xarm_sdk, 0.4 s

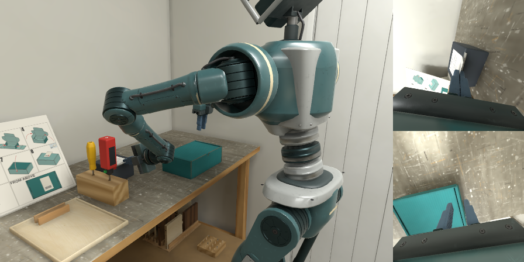R 547 -196 153, 10 2 -99, 14 -99 -1, 26. L 569 213 87, 92 18 -35, -35 -6 -94, 0. Base. Camera -368 804 507, 66 -70 -27, -73 -69 0
right.set_servo_cartesian([546.8, -196.1, 153.4, -179.4, -5.9, 7.8])
right.set_gripper_position(201)
left.set_servo_cartesian([569.0, 212.7, 87.0, -110.6, 0.3, -79.0])
left.set_gripper_position(1)
base.move(0.0, 0.0, 0.0)

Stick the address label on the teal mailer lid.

right.set_servo_cartesian([547.2, -196.0, 153.5, -179.4, -5.8, 7.8])
left.set_servo_cartesian([548.6, 193.4, 153.7, -111.5, 0.1, -79.1])
left.set_gripper_position(0)
base.move(0.1, 0.0, 0.0)
